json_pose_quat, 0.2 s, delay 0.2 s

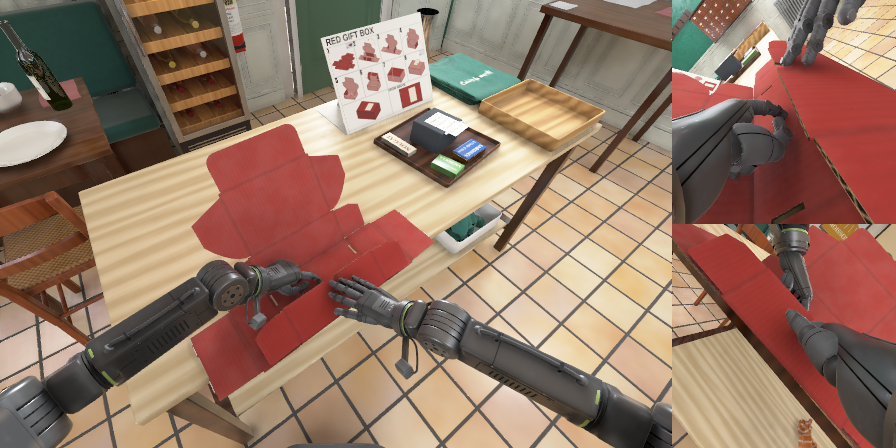R 391 -53 790, 17 21 -96, 59 76 27, 26, tips 47 87 63, 22 118 85, 3 133 80, -15 122 82, -34 104 70. L 461 90 777, 9 -16 -98, -64 74 -18, 0, tips 28 -65 80, 29 -93 101, 4 -34 54, -9 -32 50, -18 -32 46. Base. Head 0 50. Camera 125 0 1418, 64 0 -77, 0 -100 0
{"right": {"position": [0.391, -0.053, 0.790], "rotation": [0.046, 0.324, 0.936, 0.128], "gripper": 0.026, "thumb": [0.047, 0.087, 0.063], "index": [0.022, 0.118, 0.085], "middle": [0.003, 0.133, 0.080], "ring": [-0.015, 0.122, 0.082], "little": [-0.034, 0.104, 0.070]}, "left": {"position": [0.461, 0.090, 0.777], "rotation": [0.016, -0.346, 0.934, -0.091], "gripper": 0.000, "thumb": [0.028, -0.065, 0.080], "index": [0.029, -0.093, 0.101], "middle": [0.004, -0.034, 0.054], "ring": [-0.009, -0.032, 0.050], "little": [-0.018, -0.032, 0.046]}, "base": [0.000, 0.000, 0.000], "head": [-0.001, 0.878]}

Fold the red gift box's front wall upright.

{"right": {"position": [0.396, -0.051, 0.778], "rotation": [0.040, 0.324, 0.938, 0.115], "thumb": [0.047, 0.088, 0.063], "index": [0.023, 0.120, 0.081], "middle": [0.001, 0.135, 0.075], "little": [-0.034, 0.105, 0.070]}, "left": {"position": [0.462, 0.092, 0.769], "rotation": [0.012, -0.339, 0.938, -0.071], "index": [0.024, -0.076, 0.106], "little": [-0.018, -0.031, 0.046]}}
